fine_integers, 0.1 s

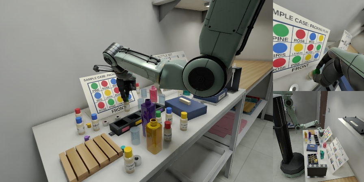R 555 182 104, 1 0 -100, 84 -55 1, 7, tips 19 37 148, 21 74 150, 8 52 82, -13 49 73. Base. Camera -135 324 378, 91 -26 -33, -30 -95 -7
55517,18186,10361,27600,14877,51,723,1937,3691,14835,2118,7412,15001,792,5235,8223,-1341,4876,7309,0,0,0

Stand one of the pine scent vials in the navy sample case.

54376,15227,12751,27608,14867,15,0,2137,4991,14535,2280,6293,14682,792,5235,7823,-1341,4976,7009,1,0,-2
